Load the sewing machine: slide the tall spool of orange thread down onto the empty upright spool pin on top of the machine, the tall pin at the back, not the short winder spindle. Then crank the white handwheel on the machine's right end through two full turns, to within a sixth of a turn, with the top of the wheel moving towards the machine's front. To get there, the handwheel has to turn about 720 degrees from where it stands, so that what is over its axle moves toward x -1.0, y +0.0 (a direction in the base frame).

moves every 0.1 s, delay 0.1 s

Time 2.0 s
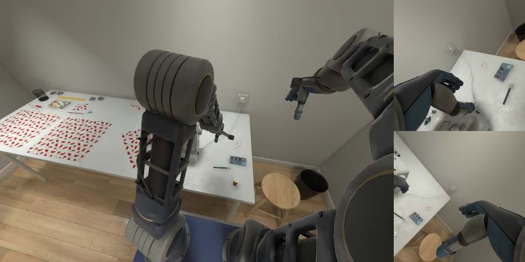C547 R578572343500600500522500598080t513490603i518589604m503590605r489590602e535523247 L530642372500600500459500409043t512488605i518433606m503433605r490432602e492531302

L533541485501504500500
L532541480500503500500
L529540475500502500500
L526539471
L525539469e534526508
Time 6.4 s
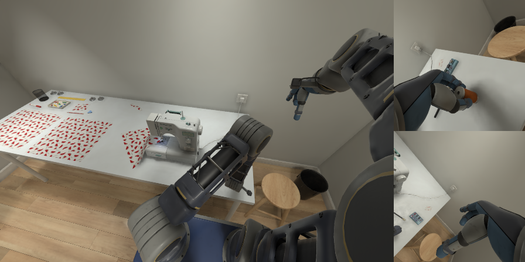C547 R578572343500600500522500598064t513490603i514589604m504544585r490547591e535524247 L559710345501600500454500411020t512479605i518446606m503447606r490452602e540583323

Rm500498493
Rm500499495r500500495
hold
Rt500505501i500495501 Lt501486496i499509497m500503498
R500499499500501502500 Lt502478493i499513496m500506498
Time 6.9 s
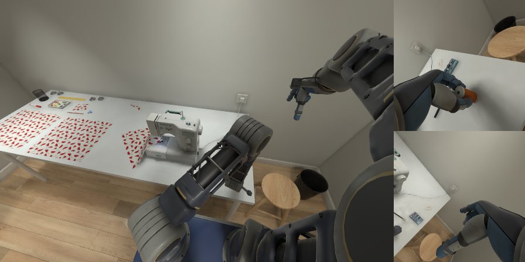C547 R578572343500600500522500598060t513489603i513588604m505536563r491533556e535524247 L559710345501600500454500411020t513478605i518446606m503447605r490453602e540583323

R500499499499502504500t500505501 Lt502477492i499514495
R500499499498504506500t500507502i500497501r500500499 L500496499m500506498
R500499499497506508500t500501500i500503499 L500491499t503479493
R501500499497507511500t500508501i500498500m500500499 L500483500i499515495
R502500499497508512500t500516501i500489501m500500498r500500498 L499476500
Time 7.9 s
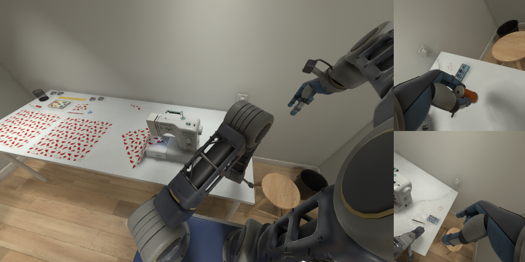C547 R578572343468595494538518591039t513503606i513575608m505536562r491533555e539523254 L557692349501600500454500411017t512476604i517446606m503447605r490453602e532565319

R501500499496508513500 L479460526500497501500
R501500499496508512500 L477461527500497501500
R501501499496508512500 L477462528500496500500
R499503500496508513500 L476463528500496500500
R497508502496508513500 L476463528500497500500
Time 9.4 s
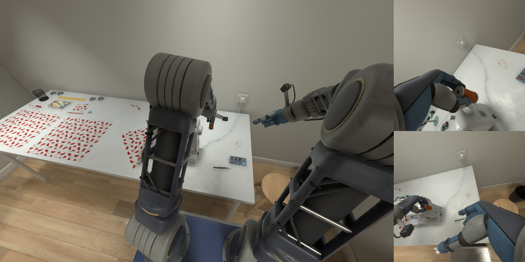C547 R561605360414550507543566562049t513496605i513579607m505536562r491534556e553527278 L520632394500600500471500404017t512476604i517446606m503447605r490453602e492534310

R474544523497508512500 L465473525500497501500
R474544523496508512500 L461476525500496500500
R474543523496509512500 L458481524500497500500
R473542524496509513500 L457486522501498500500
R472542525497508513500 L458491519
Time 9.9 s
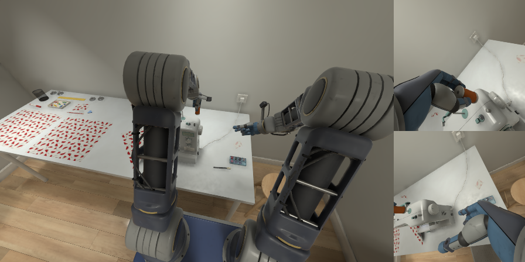C547 R547629374406530518535579551049t513496605i513579607m505536562r491534556e561537298 L501619409500600500477500403017t512476604i517446606m503447605r490453602e482534313

R472541525497508512500 L461495517500499500500
R472540525496509512500 L468500514
R472540525496509513500 L477505510
R472538524497508512500 L487507505
R473534523497508512500 L495507501
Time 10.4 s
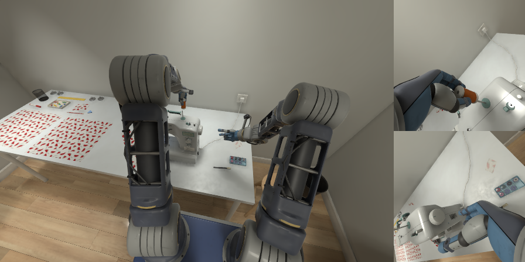C547 R533650388405509531522589541049t513496605i513580607m505536562r491534556e567555318 L483618418500600500478500402017t512476604i517446606m503447605r490453602e473537319

R478528519497508511500 L498504499
R483522515497507510500
R488514510498505508500
R492508506499503505500
R497503502499502502500
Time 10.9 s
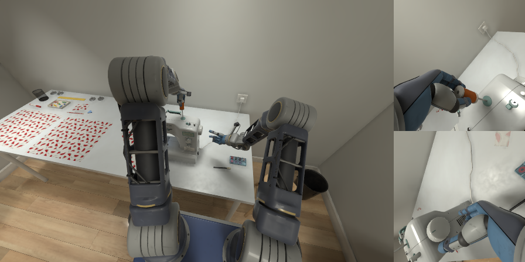C547 R522664399410492543508594534049t513496605i513580606m505536562r491534556e569572330 L481620418500600500478500402017t512476604i517446606m503447605r490453602e472538320

hold
hold
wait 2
R500498498
L501499499
R500498498
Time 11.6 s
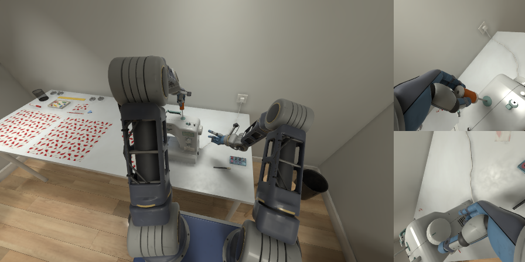C547 R521665400411491544507594533050t513496605i513580606m505536562r491534556e569573331 L481620418500600500478500402017t512476604i517446606m503447605r490453602e472538320

hold
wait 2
L500500498
L500501498
L500502499
L500502499
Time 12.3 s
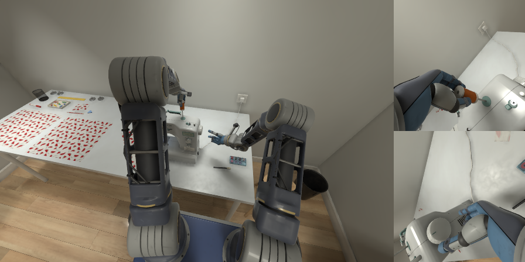C547 R521665399411491544507594533050t513496605i513581606m505536562r491534556e569573331 L482621418500600500478500402017t512476604i517446606m503447605r490453602e472538320

L500503499
Ri500502499 L500504498
L500505498
L500505499
L500505499
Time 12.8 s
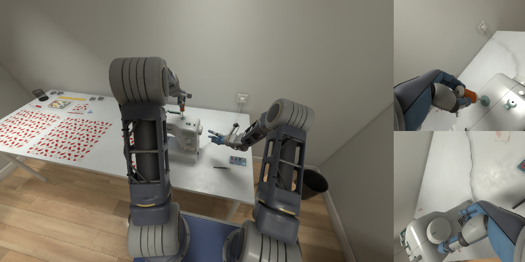C547 R521665399411491544507594533050t513496605i513580606m505536562r491534556e569573331 L482623418500600500478500402017t512476604i517446606m503447605r490453602e472539321

L500504499
L500504499
L499505499
L499505498
L500505499
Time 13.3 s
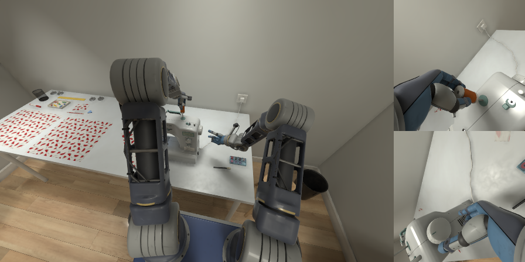C547 R521665399411491544507594533049t513496605i513579607m505536562r491534556e569573331 L482626418500600500478500402017t512476604i517446606m503447605r490453602e471540322

L500505499
L500505499
L499504499
L500504499
L500505499
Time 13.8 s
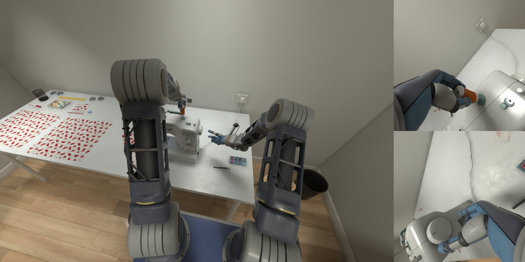C547 R521665399411491544507594533049t513496605i513579607m505536562r491534556e569573331 L481629418500600500478500402017t512476604i517446606m503447605r490453602e471541324

L500505499
L500505499
L500505498
L500505498
L500505499
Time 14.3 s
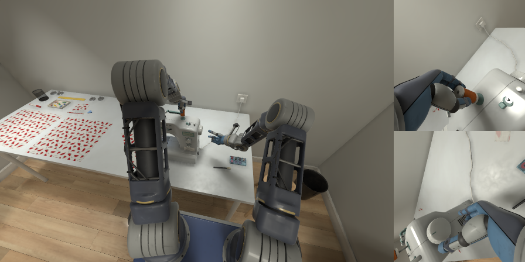C547 R521665399411491544507594533049t513496605i513579607m505536562r491534556e569573331 L482633418500600500478500402017t512476604i517446606m503447605r490453602e470542325

L500505499
L500504499
L500504499
L500504499
L500505499
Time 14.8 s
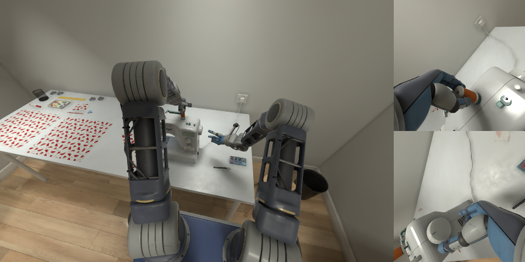C547 R521665399411491544507594533049t513496605i513579607m505536562r491534556e569573331 L481636418500600500478500402017t512476604i517446606m503447605r490453602e470543326

L500505499
L500505499
L500505499
L500505499
L500499499
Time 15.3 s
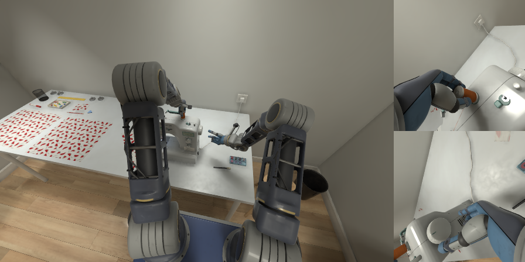C547 R521665399411491544507594533049t513496605i513579607m505536562r491534556e569573331 L481638418500600500478500402017t512477604i517446606m503448605r490453602e469544328

hold
hold
hold
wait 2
R498498501499500500500 Lt502484495i500511496m501504498
R496498503496499501500 Lt501495499i500504499m500501500
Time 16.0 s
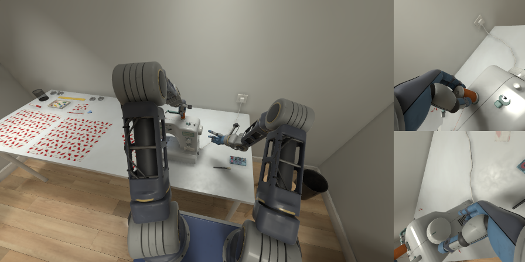C547 R521665399411491544507594533049t513496605i513579607m505536562r491534556e569573331 L481638418500600500478500402017t512477604i517446606m503448605r490453602e469544328

R495497504492497502500 Lt500501500i500499500m500499500r500499500
R495497504488496503500 Lt500503500i499497500m500497500r500496500
R494496505485496504500 Lt500504500i500495500m500495500r500494500
R493497505483495504500 L500498498t501512500i500487500m500485500r500482500
R493497505482495504500 L500493498t501510500i500489500m500488500
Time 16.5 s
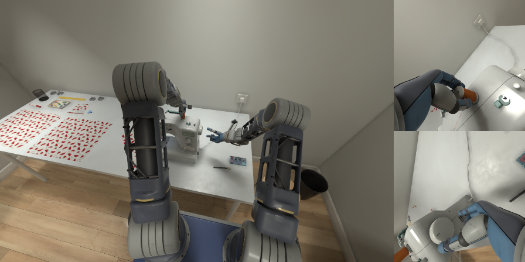C547 R519664402409494541502598517049t513496605i513579607m505536562r491534556e566573332 L482638418500600500478500402024t512480605i517443606m503445605r490450602e469544328

R494498504482495505500 L500486499t501506500i500493500m500492500
R493497504482496505500 L499475498r500495500
R493498504482496504500 L498465494t500499500
R492498503482495504500 L495459484i500501500r500499500
R492499503482495504500 L492459475
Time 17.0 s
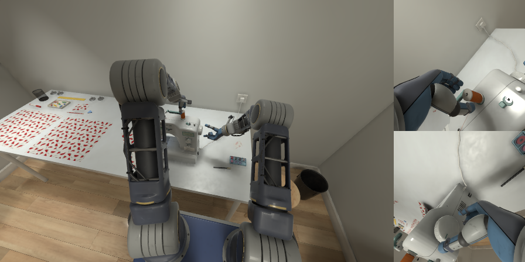C547 R515663404406499534493599484049t513496605i513579607m505536562r491534556e557576336 L481629417500600500478500402043t513489605i517433606m503433605r489434603e470540323

R492498503483495505500 L490467469
R493499502483495505500 L490477468
R492499501484496504500 L492487475
R492499501485496503500t500504500i500501499 L494492483
R493499501490497503500i500501499
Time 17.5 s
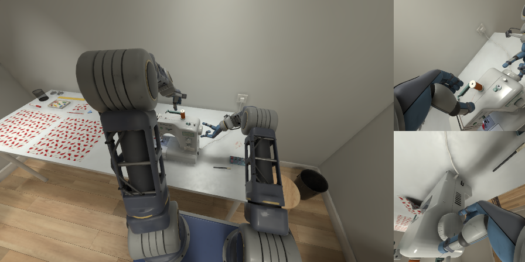C547 R511663406403500525488588453049t513496605i513579607m505536562r491534556e553587341 L476614404500600500478500402042t513488605i517434606m503433605r489433602e469531306

R494499500494498502500i500502499 L499498497
Rt500503500
Rt500503499i500503498
R500499499t500503499i500503498
Rt500504500i500508498
Rt500506500
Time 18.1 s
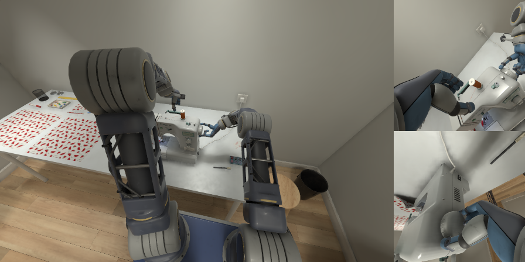C547 R509663406402500522487582444041t513502604i513577607m505536562r491534556e552593343 L476613402500600500478500402042t513488605i517434606m503433605r489433602e469530304

hold
Rt500504500
Ri500498500
Rt500510500i500490502m500500498r500500498
Rt500518498i500482502m500500497
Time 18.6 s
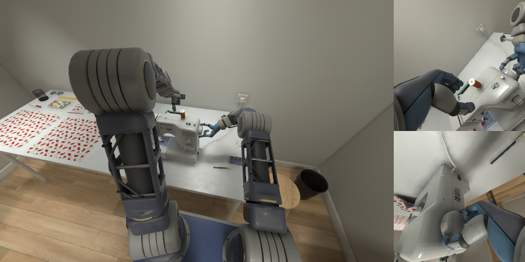C547 R509663406402500522487582444039t513506604i513581606m505536562r491534556e552593343 L476613402500600500478500402042t513488605i517434606m503433605r489433602e469530304

Rt501521498i501482501r500500497
Rt501522497m500500497
Ri501486500m500500497r500500498
R500499500506500498500i500487500r500500498
R499499500514500497500m500500497r500500498
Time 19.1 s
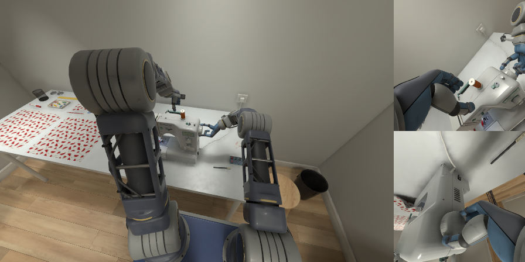C547 R509663406402500522487582444035t513507605i513574608m505536558r491534552e552593343 L476613402500600500478500402042t513488605i517434606m503433605r489433602e469530304

R499498500527500494500
R499498499540500492500m500500497r500500498
R499499499544500490500
R499499499541500490500
R500499499538500491500m500501499r500501498
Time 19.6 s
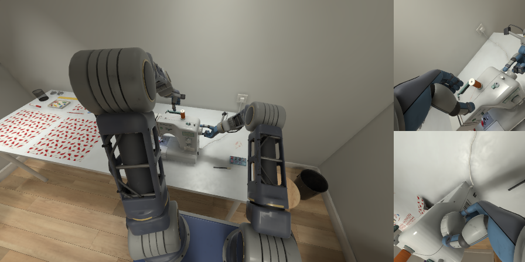C547 R509663407403500522500600501035t513507605i512574607m505536554r491534549e555579338 L476613402500600500478500402042t513488605i517434606m503433605r489433602e469530304

R499499499533500493500
R499499499528500493500
R499499499526500494500
R499500499526499494500t501522497m500501499r500501499e533518495
R499500499526499494500
